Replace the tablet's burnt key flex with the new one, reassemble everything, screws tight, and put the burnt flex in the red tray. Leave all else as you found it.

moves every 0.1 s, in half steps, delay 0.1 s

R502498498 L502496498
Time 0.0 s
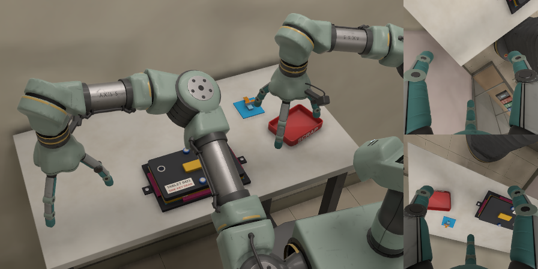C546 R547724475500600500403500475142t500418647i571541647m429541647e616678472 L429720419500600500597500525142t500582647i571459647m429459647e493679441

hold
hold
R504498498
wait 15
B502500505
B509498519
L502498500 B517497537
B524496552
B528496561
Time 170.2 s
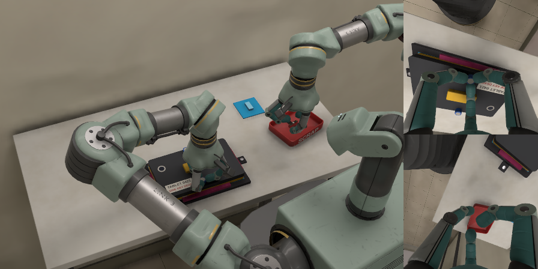C546 R555741484500600500462500592009t500500647i517509608m484510608e622676504 L499761457500600500465500406012t500513632i511492632m488493632e448685412

hold
Li491506494m514504491
Lt500494495i494504496m510502494
hold
L502498500t500497498i497502498m505501497
L502498500500498500500t500500501i499500500m500501500
L502498500500482500500t500502500i501499500m499500500
L502498500500452500500t500503500i502499500m498499500
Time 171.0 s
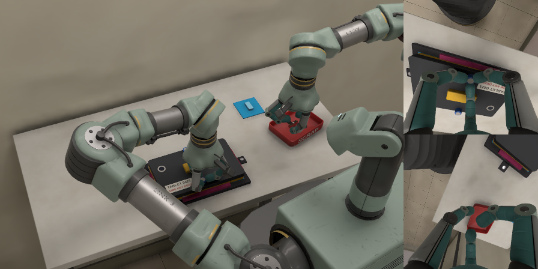C546 R555741483500600500462500592009t500500647i517509608m484510608e622676504 L499761457500600500466500406013t500514632i512492632m487492633e448685411

L500498500500420500500i502499499m498499499
L500498498500394500500i502499500
L500498496500378500500t500501500
L502498496500370500500
L502498498500368500500
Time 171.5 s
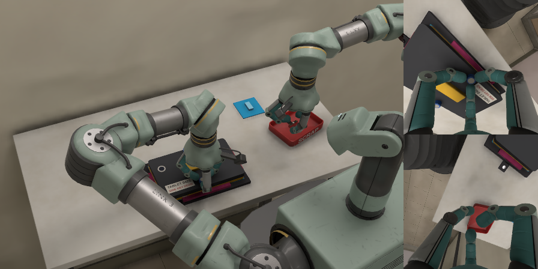C546 R555741484500600500462500592009t500500647i517509608m484510608e622676504 L499761458500600500537500407019t500517632i514491632m485491632e447688412

L502498498500368500500
L500498498500368500500i501500501m499500501
L500498498500370500500
L500498498500370500500t500501501
L500498498500368500500
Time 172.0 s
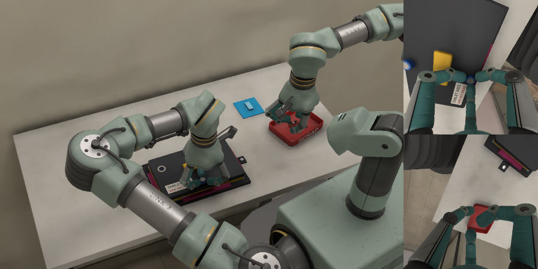C546 R555741484500600500462500592009t500500647i517509608m484510608e622676504 L499761458500600500600500495020t500518632i515491633m484491633e446693412

L500498498500368500500
L500498498500368500500
L502498498500370500500
L502498498500370500500
L502498498500368500500
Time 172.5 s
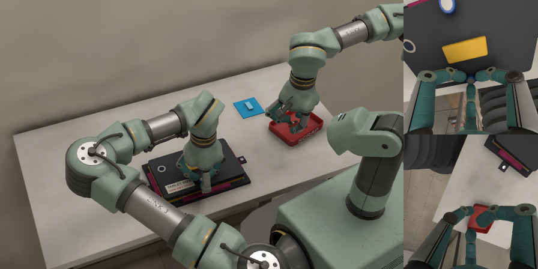C546 R555741484500600500462500592009t500500647i517509608m484510608e622676504 L499761458500600500564500577020t500518633i515491633m484491633e445698413

L502498498500368502500
L502498498500368500500
L502498498500370500500
L500498498500370500500
L500498498500370500500
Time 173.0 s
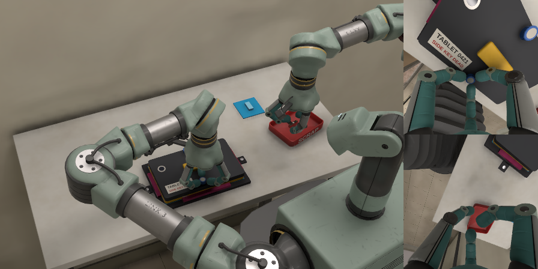C546 R555741484500600500462500592009t500500647i517509608m484510608e622676504 L499761457500600500466500594020t500518633i515491633m484491633e444705413

L500498498500368500500
L502498498500368500500
L502498498500376500500
L502498498500392500500
L500498498500422500500
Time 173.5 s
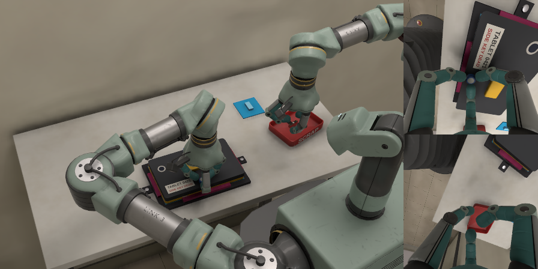C546 R555741484500600500462500592009t500500647i517509608m484510608e622676504 L499761457500600500402500521020t500518633i515491633m484491633e444712414

L500498498500458500500
hold
hold
L502498498500500500500
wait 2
L500498498500502500500t500495500i496503500m505502500
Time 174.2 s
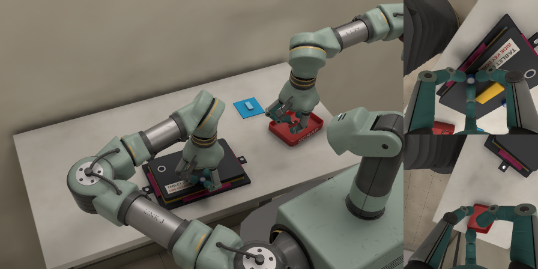C546 R555741484500600500462500592009t500500647i517509608m484510608e622676504 L499761457500600500400500494020t500518633i515491633m484491633e444713415

hold
L500498498500502500500t500495500i495503500m505502500
L502498498500502500500t500499499i499501499m501501499
L502498498500504500500t500496496i494503495m505504495
L502498498500508500500t500493494i490506492m510506492
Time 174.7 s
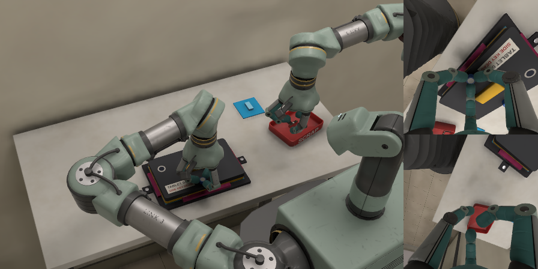C546 R555741484500600500462500592009t500500647i517509608m484510608e622676504 L499762457500600500400500496013t500515633i512493633m487493633e444713415

L500496498500532500500t500491493i488507490m513507490
L500496498500562500500t500491494i489507491m512506491
L500496498500594500500t500492495i489507492
L502496498500614500500
L502496498500626500500
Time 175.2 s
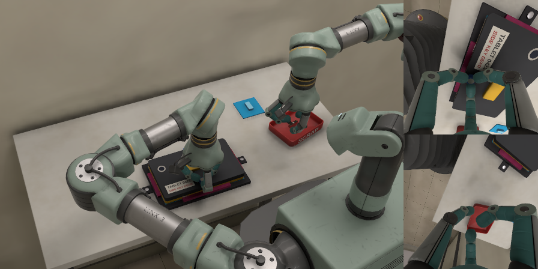C546 R555741484500600500462500592009t500500647i517509608m484510608e622676504 L499762457500600500412500547012t500514632i512493632m488493632e444709414

L502496498502630500500
L502496498502632500500
L502496498500632500500
L502496500500632500500
L502496500500630500500
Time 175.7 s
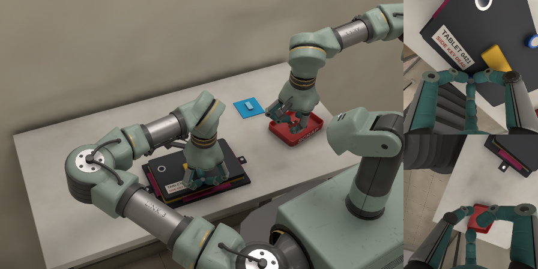C546 R555741484500600500462500592009t500500647i517509608m484510608e622676504 L499762457500600500495500600012t500514632i512493632m488493632e445701413

L502496498500630500500
L502496498500632500500
L502496498500632500500
L502496500500632500500
L502496498500632500500
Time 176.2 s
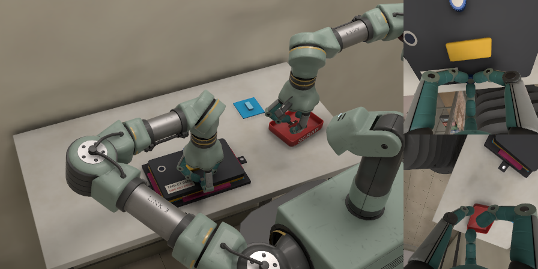C546 R555741484500600500462500592009t500500647i517509608m484510608e622676504 L499762457500600500589500546012t500514632i512493632m488493632e446695413

L502496498500632500500
L502496498500630500500
L502496498500630500500
L502496498500630500500
L502496498500632500500
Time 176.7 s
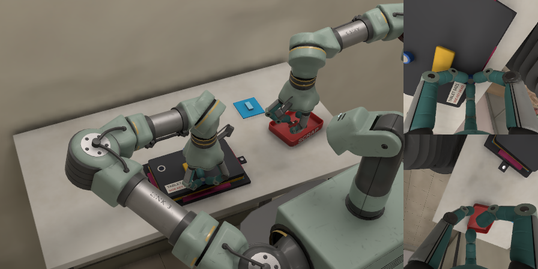C546 R555741484500600500462500592009t500500647i517509608m484510608e622676504 L499762457500600500590500456012t500514632i512493632m488493632e447690412

L502496498500632500500
L502496498500632500500
L502496498500632500500
L502496498500628500500
L502496498500614500500
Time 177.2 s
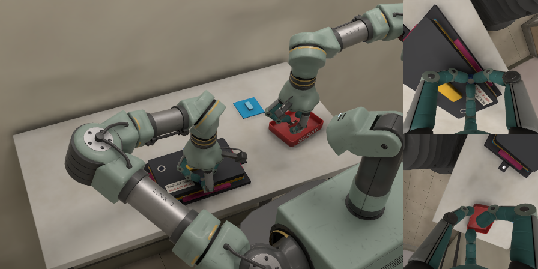C546 R555741484500600500462500592009t500500647i517509608m484510608e622676504 L499762457500600500508500400012t500514632i512493632m488493632e448686412

L502496498500594500500
L502496498500560500500
hold
hold
hold
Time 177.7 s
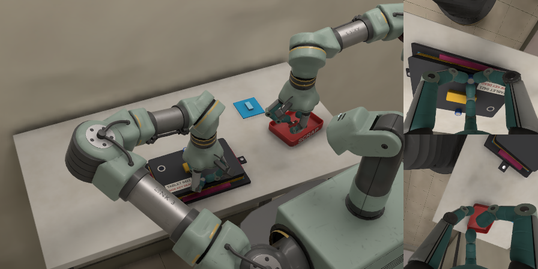C546 R555741484500600500462500592009t500500647i517509608m484510608e622676504 L499762457500600500465500406012t500514632i512493632m488493632e449685411

Lt500494496i491505493m509506494
L502496498500492500500t500498499i497502498m503502498
L500496498500468500500t500501500i501500500m499500500
L500496498500436500500t500502500i502499500m498499500
L500496498500404500500t500503500i503498500m498499500
L500498498500384500500
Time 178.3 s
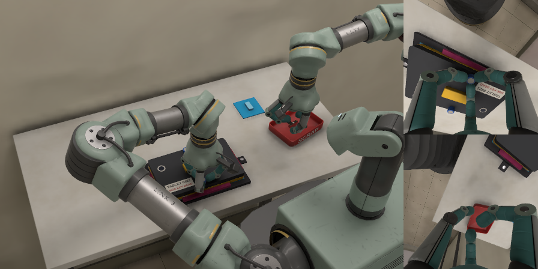C546 R555741483500600500462500592009t500500647i517509608m484510608e622676504 L499761457500600500498500400017t500516632i514492632m486492633e448686411

L500498498500374500500
L502498498500370500500m499499500
L502498498500368500500m499499500
L502498498500368500500
L500498498500368500500m499500500
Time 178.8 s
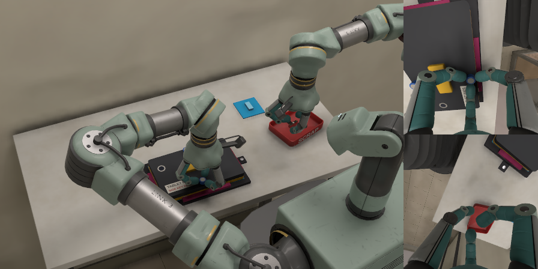C546 R555741484500600500462500592009t500500647i517509608m484510608e622676504 L499761457500600500584500446020t500518633i515491632m485491633e447690412

L500498498500368500500
L500498498500368500500
L500498498500370500500
L500498498500370500500
L502498498500370500500
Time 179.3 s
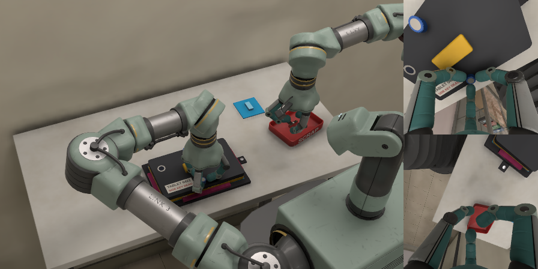C546 R555741484500600500462500592009t500500647i517509608m484510608e622676504 L499761458500600500589500545020t500518633i515491632m484491633e446694412

L502498498500368500500
L502498498500368500500
L500498498500368500500
L500498498500370500500
L502498498500370502500
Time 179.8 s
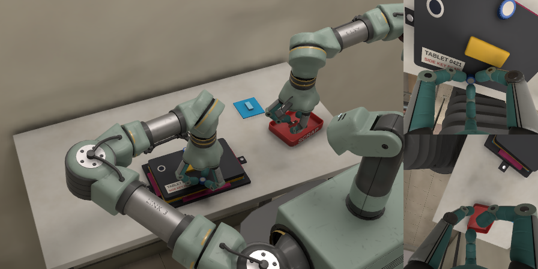C546 R555741484500600500462500592009t500500647i517509608m484510608e622676504 L499761458500600500496500600020t500518633i515491632m484491633e445700413

L502498498500368502500
L502498498500368500500t500501500
L500498498500368500500
L500498498500370500500
L502498498500372500500
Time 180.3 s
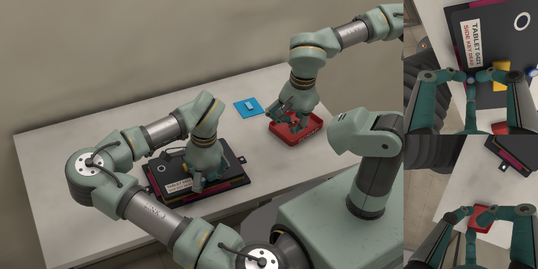C546 R555741484500600500462500592009t500500647i517509608m484510608e622676504 L499761457500600500417500556021t500519632i515491632m484491633e444706414

L502498498500384500500
L502498498500404500500e503536508
L500498498500440500500
L500498498500472500500
hold
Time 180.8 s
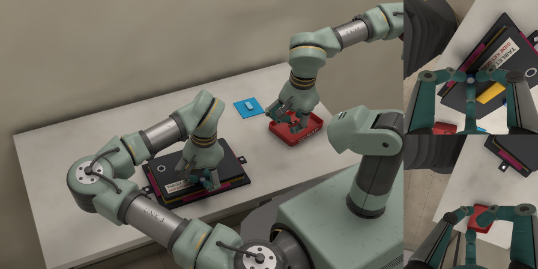C546 R555741484500600500462500592009t500500647i517509608m484510608e622676505 L499761457500600500400500495021t500519632i515491632m484491633e444713415

hold
hold
L502498498500502500500t500495500i496502500m505502500
hold
L502498498500504500500t500495500i496502500m505503500
Lt500499499i498501499m502501498
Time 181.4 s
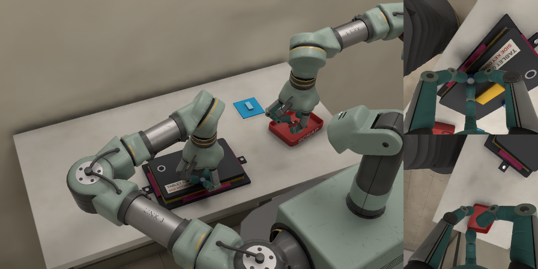C546 R555741484500600500462500592009t500500647i517509608m484510608e622676505 L499761457500600500400500496014t500515633i513492633m487493634e444713415

L500498498500504500500t500496496i494504495m507504494
L500498498500508500500t500493494i489506491m511506491
L500498498500532500500t500492495i488507491m512507491
L500496498502562500500
L500496498502594500500
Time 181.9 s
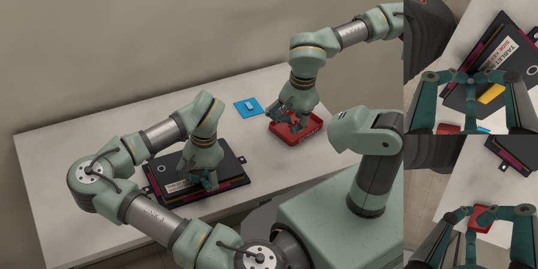C546 R555741484500600500462500592009t500500647i517509608m484510608e622676505 L499762457500600500401500514012t500514631i512493632m488493632e444711414

L500496498500614500500t500496497i493504495m508505495
L502496498500626500500
L502496500500630500500t500495497i492505494m509505494
L500496500500632500500t500493496i490506493m510506492
L500496500500632500500i489506492m511506491
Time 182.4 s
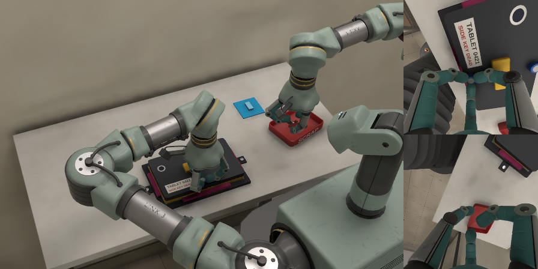C546 R555741484500600500462500592009t500500647i517509608m484510608e622676505 L499762457500600500455500589012t500514631i512493632m488493632e444704414

L500496498500630500500
L500496498500630500500
L502496498500632500500
L502496498500632500500
L500496498500632500500
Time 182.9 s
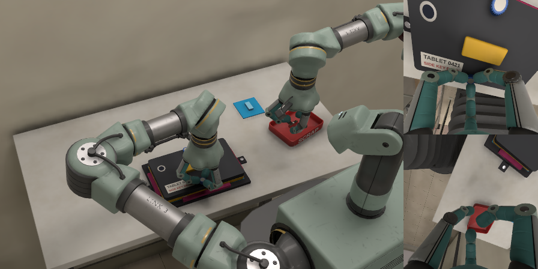C546 R555741484500600500462500592009t500500647i517509608m484510608e622676505 L499762457500600500554501584012t500514632i512493632m488493632e445697413

L500496498500630500500
L502496498500630500500
L502496498500632498500
L502496498500632498500
L500496498500632500500
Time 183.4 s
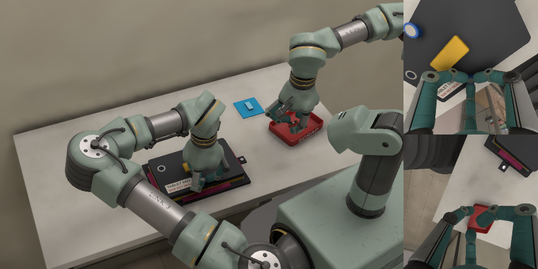C546 R555741484500600500462500592009t500500647i517509608m484510608e622676505 L499762457500600500599500486012t500514632i512493632m488493632e446691412

L502496498500630500500
L502496498500632500500
L502496498500632500500
L500496498500632500500
L502496498500630500500
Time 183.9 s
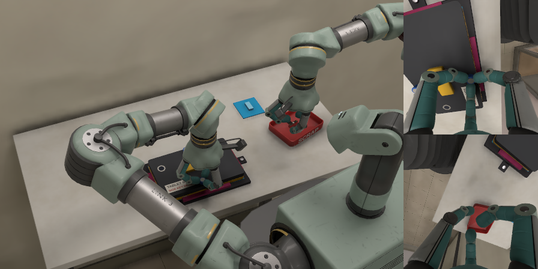C546 R555741484500600500462500592009t500500647i517509608m484510608e622676505 L499762457500600500547500412012t500514632i512493632m488493632e448687412

L502496498500628500500
L502496498500614500500
L500496498500594500500
L500496498500558500500
L500496498500528500500t500494496i491505493m510505493
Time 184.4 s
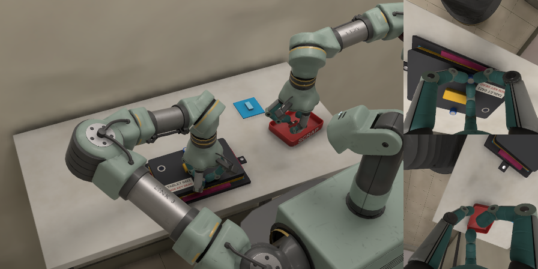C546 R555741484500600500462500592009t500500647i517509608m484510608e622676505 L499762457500600500468500405012t500514632i512493632m488493632e449684412

Lt500496497i492504495m508504495
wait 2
Lt500498498i496502497m504502497
L502498498502492500500t500499500i499500500m501500500
L502498498502466500500t500501500i501499500m499499500
L500498498500436500500t500503500i502499500m498499500
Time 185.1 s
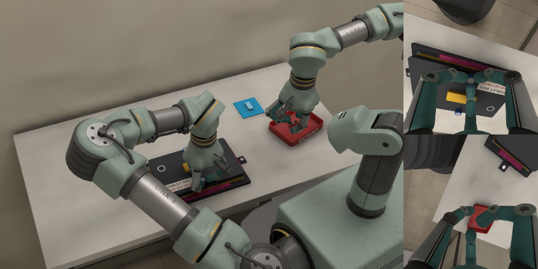C546 R555741484500600500462500592009t500500647i517509608m484510608e622676505 L499762457500600500468500405014t500515632i513493632m487492633e449684412

L500498498500406500500m498499499
L500498498500386500500i502499500
L502498498500374500500
L502498498500370500500m499500500
L502498498500368500500t500501501
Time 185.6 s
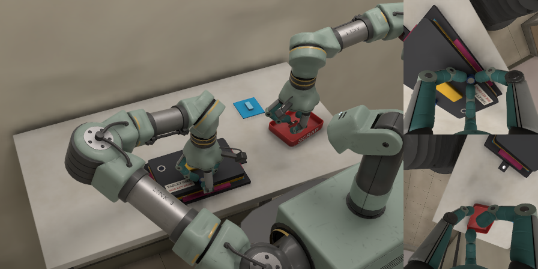C546 R555741484500600500462500592009t500500647i517509608m484510608e622676505 L499762458500600500546500411019t500517632i515491632m485491632e448687412

L500498498500368500500m499500501
L500498498500368500500
L500498498500368500500
L502498498500368500500
L500498498500368500500i501499501
